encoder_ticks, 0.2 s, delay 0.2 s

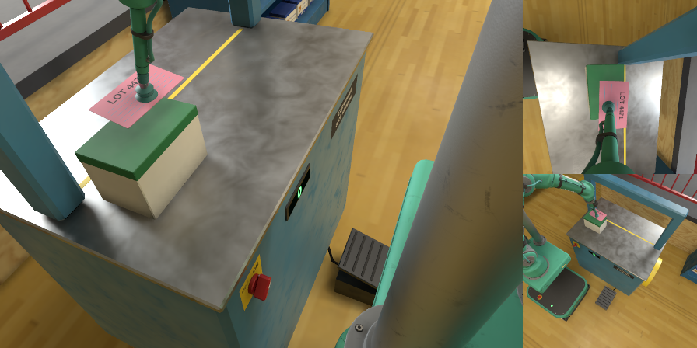R joints -80 11 21 98 -7 37 62, 152 584 925, 3 31 -95, -13 94 31, 0. Torso joints 540. Camera -189 199 1247, 59 35 -73, 43 -90 -8
1134,2171,2292,3162,1970,2465,2750,0,540

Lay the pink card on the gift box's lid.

1101,2174,2293,3157,1978,2461,2742,0,540
